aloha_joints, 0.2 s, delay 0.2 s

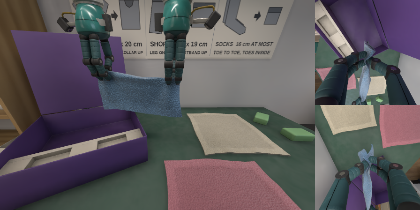R joints 97 38 -68 88 90 -95 -102, 489 -42 220, 7 -1 -100, -99 14 -7, 0, tips 0 -6 146, 12 10 146, -12 11 147. L joints 87 49 -57 89 -94 99 50, 520 148 224, 8 -1 -100, 99 -11 8, 0, tips 0 5 144, 12 -9 146, -12 -10 146. Torso joints 481. Base. Head 0 24. Camera 201 0 270, 91 0 -41, 0 -100 0
[1.526, 0.862, -1.003, 1.551, -1.641, 1.731, 0.879, 0.00, 0.000, 0.005, 0.144, 0.012, -0.009, 0.146, -0.012, -0.010, 0.146, 1.693, 0.667, -1.183, 1.537, 1.573, -1.660, -1.777, 0.00, 0.000, -0.006, 0.146, 0.012, 0.010, 0.146, -0.012, 0.011, 0.147, 0.481, 0.000, 0.000, 0.000, -0.001, 0.420]

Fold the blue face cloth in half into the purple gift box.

[1.527, 0.861, -1.004, 1.551, -1.641, 1.733, 0.880, 0.00, 0.000, -0.015, 0.132, 0.012, 0.008, 0.138, -0.012, 0.007, 0.138, 1.692, 0.670, -1.182, 1.542, 1.572, -1.658, -1.777, 0.00, 0.000, 0.017, 0.132, 0.012, -0.005, 0.139, -0.012, -0.008, 0.138, 0.481, -0.001, 0.014, 0.172, 0.000, 0.420]
